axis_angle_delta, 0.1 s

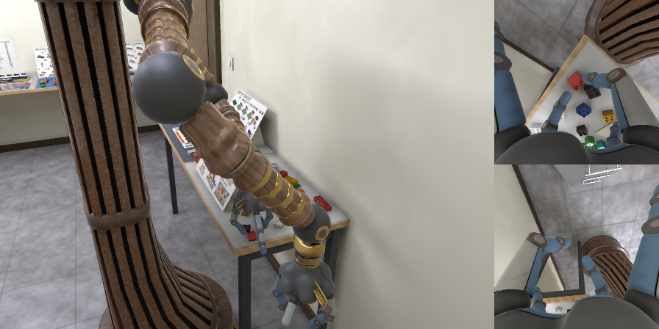R 257 -690 118, 0 0 -100, -59 81 0, 41, tips 0 -31 179, 146 0 157, 0 30 179, -145 0 159. L 323 -224 41, 0 0 -100, -99 14 0, 40, tips 0 30 179, 146 0 158, 0 -29 178, -143 0 160. Base. Camera -111 -1227 864, 34 82 -45, 92 -38 0

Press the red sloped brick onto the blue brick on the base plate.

right position: 0.0 0.0 0.0; gripper: 4.2; thumb: 0.0 -0.1 0.0; index: 0.0 0.0 0.0; middle: 0.1 0.0 0.0; ring: -0.2 0.0 -0.1
left position: 0.0 0.0 -1.4; rotation: -0.94 0.00 0.33 0.2; gripper: 3.5; thumb: 0.0 -0.4 0.0; index: 0.0 0.0 0.0; middle: 0.0 0.3 0.0; ring: -0.3 0.0 -0.3
